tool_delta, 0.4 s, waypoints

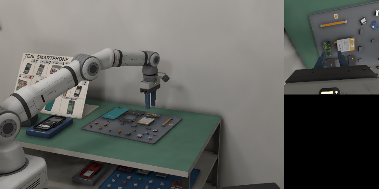R 34 666 1860, 0 100 -1, -52 -1 -86, 40. Base. Camera 1539, 0 31 95, 100 1 0

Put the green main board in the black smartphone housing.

R492478523500500492500 B499500500
